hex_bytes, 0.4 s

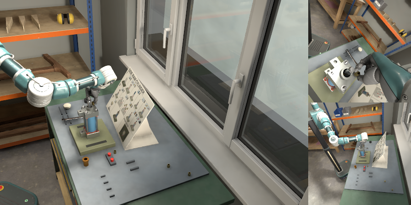R -265 913 1339, 0 100 0, -74 0 68, 0, tips 6 38 125, 26 52 125, 7 45 70, -10 41 63, -21 40 56. Base. Camera 1920, 3 56 83, 100 -6 0

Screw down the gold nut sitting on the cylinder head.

800800800800800800FFF8438037FD7EE7FD7FE800800800800800800800800800800800800
